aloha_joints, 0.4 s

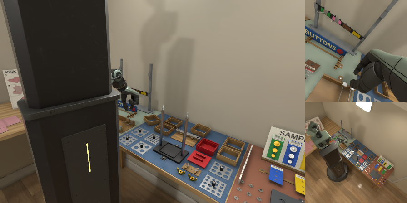R joints 73 -8 108 -9 -64 15, 201 -429 114, 1 0 -100, 5 -100 0, 9, tips 19 37 149, 21 76 151, 8 52 89, -13 48 79. Torso joints 777. Base. Camera -619 157 552, 67 -65 -36, -68 -73 4
[1.278, -0.143, 1.891, -0.152, -1.123, 0.266, 0.07, 0.019, 0.037, 0.149, 0.021, 0.076, 0.151, 0.008, 0.052, 0.089, -0.013, 0.048, 0.079, 0.777, 0.000, 0.000, 0.000]

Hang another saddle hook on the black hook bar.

[1.276, -0.149, 1.842, -0.159, -1.070, 0.277, 0.07, 0.020, 0.036, 0.148, 0.020, 0.076, 0.150, 0.008, 0.052, 0.089, -0.013, 0.048, 0.079, 0.777, 0.000, 0.000, 0.000]
